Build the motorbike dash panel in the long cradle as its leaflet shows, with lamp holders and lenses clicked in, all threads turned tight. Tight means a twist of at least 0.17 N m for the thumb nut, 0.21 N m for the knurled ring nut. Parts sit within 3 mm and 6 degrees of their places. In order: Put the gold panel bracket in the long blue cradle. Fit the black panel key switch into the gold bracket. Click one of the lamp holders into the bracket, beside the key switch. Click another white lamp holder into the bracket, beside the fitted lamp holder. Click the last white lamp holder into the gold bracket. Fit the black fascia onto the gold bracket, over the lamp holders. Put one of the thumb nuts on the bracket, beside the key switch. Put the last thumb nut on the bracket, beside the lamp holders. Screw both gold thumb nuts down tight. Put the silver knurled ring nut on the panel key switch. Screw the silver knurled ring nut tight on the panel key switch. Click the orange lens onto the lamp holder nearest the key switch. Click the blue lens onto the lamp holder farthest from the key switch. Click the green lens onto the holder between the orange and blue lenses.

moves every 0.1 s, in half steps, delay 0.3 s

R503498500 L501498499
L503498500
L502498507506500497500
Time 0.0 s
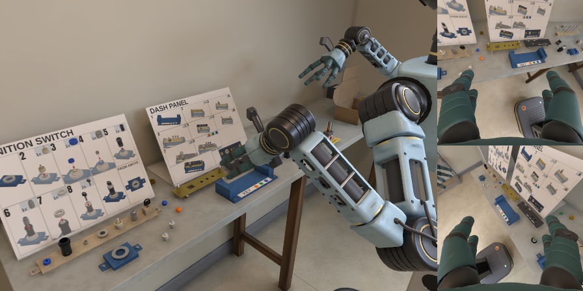C526 R585570529430566473479518596112t519434631i519566631m481566631r481434631e686577554 L520593418477568570587483546112t519566631i519434631m481434631r481566631e588603356

R503500497 L501498523512500492500
L499494540522500488500
L499490558530502481500
L501486574538502473500e477512514
L502482591546502464500e471512517
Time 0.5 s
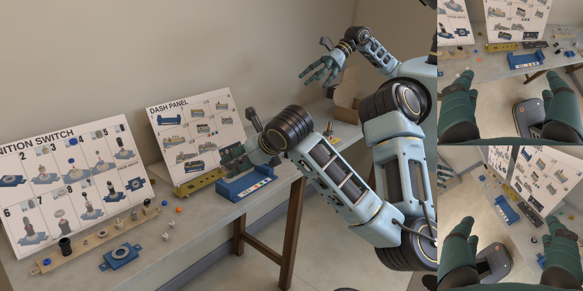C526 R585570529430566473479518596112t519434631i519566631m481566631r481434631e686577554 L520592420479565573587479545112t519566631i519434631m481434631r481566631e587603356

L505476605553502453500e467514522
L507470614558504442500e462518527
L509466621560504430500e458520532
L511464628559506416500e454520536
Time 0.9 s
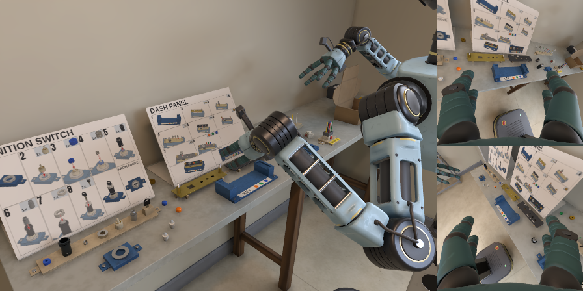C526 R585571529430566473479518596112t519434631i519566631m481566631r481434631e686577554 L520590434489550586582455536112t519566631i519434631m481434631r481566631e583605359

L511466631554506404500e451518539
L511470634550508391500e448514542
L507482636542510379500e446512545
L506498637531510370500e444508547
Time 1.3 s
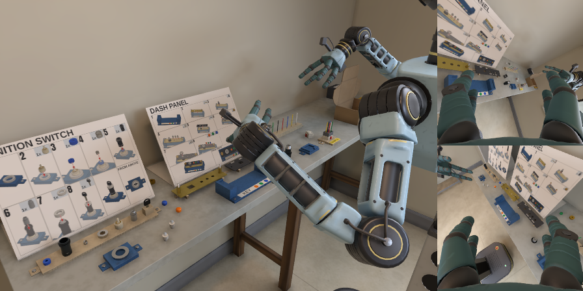C526 R585571529430566473479518596112t519434631i519566631m481566631r481434631e686577554 L521584456507519598555417512112t519566631i519434631m481434631r481566631e576608364

L504524639520510362500e443504545
L504554639507508355500e444498544
L507590636491506352500e446494542
L509630627478500351500e444488541
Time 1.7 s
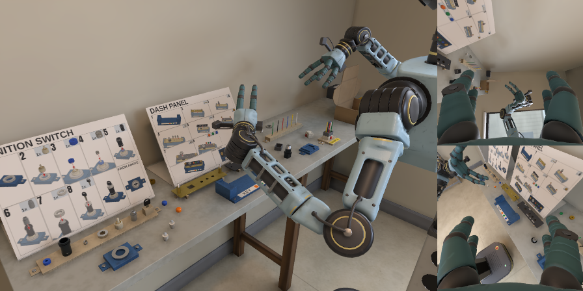C526 R585571529430566473479518596112t519434631i519566631m481566631r481434631e686577554 L522580479515487598487402489112t519566631i519434631m481434631r481566631e566610371

L511668610464494352500e444480535
L505668578460486351500e440468524
R501498499 L493618537467482354500e441454506
L483562504476478362500
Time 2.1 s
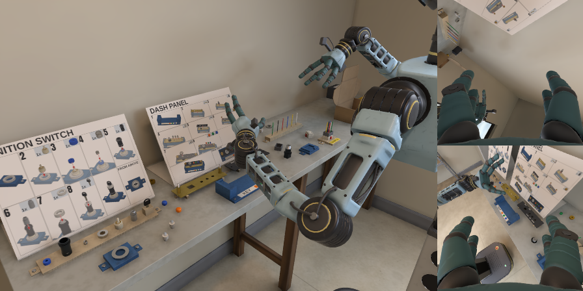C526 R585571529430566473479518596112t519434631i519566631m481566631r481434631e686577554 L523596503503482598416447493112t519566631i519434631m481434631r481566631e557610379

L482534484479476368500
L483536480476472371500e448438486
L475552483466460367500e452446502
L477570484452448362500e453456522
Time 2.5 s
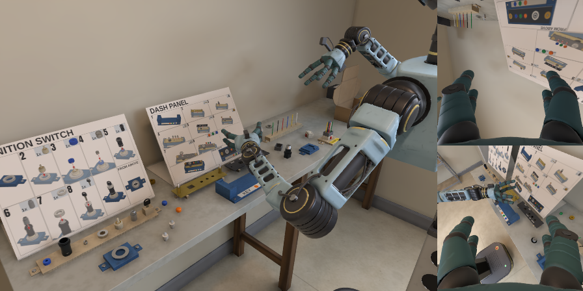C526 R585570529430566473479518596112t519434631i519566631m481566631r481434631e686577554 L521615510487504599405527487112t519566631i519434631m481434631r481566631e548604382

L490582478439442364500e454460536
L507580468433440377500e457466548
L512566463430442399500e462472557
L509546460431444421500e465476566
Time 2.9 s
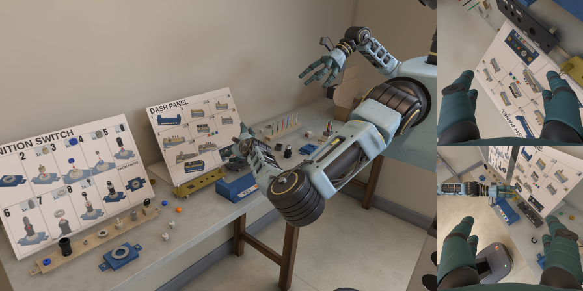C526 R585570529430566473479518596112t519434631i519566631m481566631r481434631e686577554 L516626507479538590458580457112t519566631i519434631m481434631r481566631e540595381

L509526457432446438500e468476568
L509508454434450454500e471474565
L512494451439454464500e475474561
L512482451443460473500e479474556
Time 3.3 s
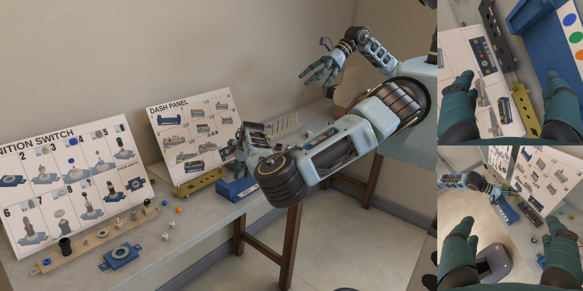C526 R585570529430566473479518596112t519434631i519566631m481566631r481434631e686577554 L518638500487579560524561425112t519566631i519434631m481434631r481566631e534590389

L510476453449464479500e483474549
L509470457455470484500e485474543
L508470464463476488500e488478537
L506474470470482494500e492482530
